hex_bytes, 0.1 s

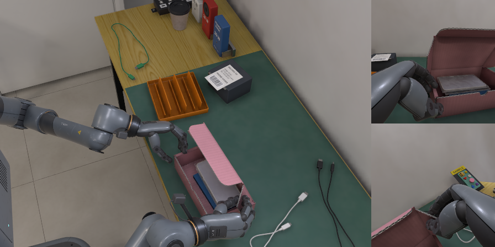R 138 945 484, 42 43 80, 91 -17 -38, 1, tips 17 37 123, 24 54 124, 6 55 125, -13 55 122. L -27 1025 677, 50 73 -47, -82 22 -53, 33, tips 17 -22 124, 26 -71 125, 6 -72 124, -15 -72 121. Base. Camera 1861, 0 79 61, 100 0 0

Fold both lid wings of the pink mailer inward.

8087C38097CC7F983CF6C7FF7E780180281C8008008188017FE818802800800800800800800A98800800800800800800800800800800800800800800800
